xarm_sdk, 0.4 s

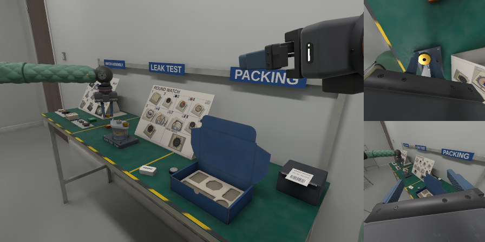R 581 -451 436, 58 81 -11, 81 -56 15, 110. L 756 450 124, 0 0 -100, 89 -46 0, 28. Base. Camera 255 -556 438, 69 65 -31, 68 -73 1
right.set_servo_cartesian([581.4, -451.5, 436.4, 125.5, -79.5, 109.3])
right.set_gripper_position(850)
left.set_servo_cartesian([756.4, 450.4, 123.8, 179.9, -0.1, 62.5])
left.set_gripper_position(215)
base.move(0.0, 0.0, 0.0)

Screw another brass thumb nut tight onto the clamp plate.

right.set_servo_cartesian([581.1, -452.9, 435.9, 125.0, -79.5, 109.7])
left.set_servo_cartesian([761.5, 392.8, 142.4, 179.9, -0.2, 91.2])
left.set_gripper_position(139)
